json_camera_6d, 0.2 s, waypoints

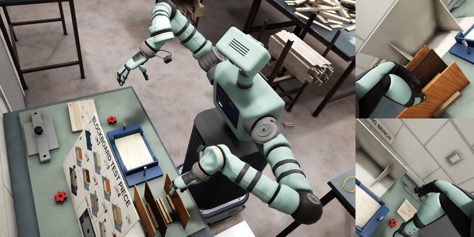R -162 -142 1012, -14 66 74, -91 22 -36, 81, tips 13 -10 103, 18 89 104, 3 90 105. L 1 253 941, -18 67 72, 88 -22 43, 19, tips 12 -24 104, 18 -55 106, 3 -55 105. Base. Camera 1830, 14 -66 -74
{"right": {"position": [-0.162, -0.142, 1.012], "rotation": [0.401, 0.719, -0.568, -0.906, 0.219, -0.362], "gripper": 0.081, "thumb": [0.013, -0.010, 0.103], "index": [0.018, 0.089, 0.104], "middle": [0.003, 0.090, 0.105]}, "left": {"position": [0.001, 0.253, 0.941], "rotation": [-0.444, -0.705, 0.553, 0.878, -0.218, 0.427], "gripper": 0.019, "thumb": [0.012, -0.024, 0.104], "index": [0.018, -0.055, 0.106], "middle": [0.003, -0.055, 0.105]}, "base": [0.000, 0.000, 0.000]}

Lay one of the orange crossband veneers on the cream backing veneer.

{"right": {"position": [-0.162, -0.142, 1.012], "rotation": [0.400, 0.719, -0.568, -0.906, 0.218, -0.362], "gripper": 0.081, "thumb": [0.013, -0.010, 0.103], "index": [0.018, 0.089, 0.104], "middle": [0.003, 0.090, 0.105]}, "left": {"position": [-0.001, 0.265, 0.955], "rotation": [-0.442, -0.705, 0.554, 0.878, -0.214, 0.427], "gripper": 0.019, "thumb": [0.013, -0.023, 0.104], "index": [0.018, -0.055, 0.105], "middle": [0.003, -0.055, 0.105]}, "base": [0.000, 0.000, 0.000]}
